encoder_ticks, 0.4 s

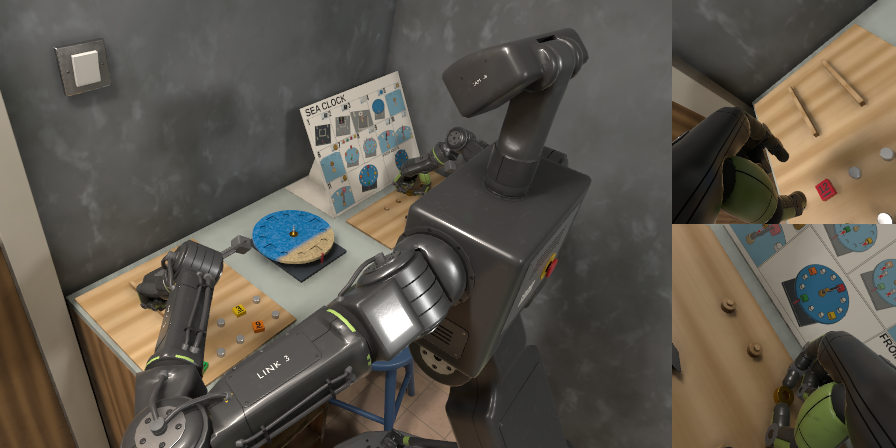R joints -1 48 19 82 73 -71 -49, 416 -504 3, 1 0 -100, 89 45 1, 7, tips 17 30 106, 18 61 107, 6 43 74, -10 40 66, -21 39 59. L joints 42 74 -51 126 48 -64 51, 433 295 117, 0 -1 -100, -100 6 0, 21, tips 15 -22 125, 15 -71 126, 7 -44 74, -10 -40 66, -22 -39 59. Torso joints 445. Base. Camera -164 679 864, 45 -65 -61, -77 -63 9
2034,2589,2266,2984,2874,1238,1494,7,17,30,106,18,61,107,6,43,74,-10,40,66,-21,39,59,2523,2895,1465,3482,2598,1320,2623,21,15,-22,125,15,-71,126,7,-44,74,-10,-40,66,-22,-39,59,445,0,0,2048

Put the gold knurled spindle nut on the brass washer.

2033,2603,2273,3004,2880,1219,1514,0,18,35,105,19,56,106,7,43,69,-10,40,61,-20,39,56,2523,2895,1465,3482,2598,1320,2623,20,15,-22,125,15,-71,125,7,-44,74,-10,-41,66,-21,-39,59,445,0,0,2048
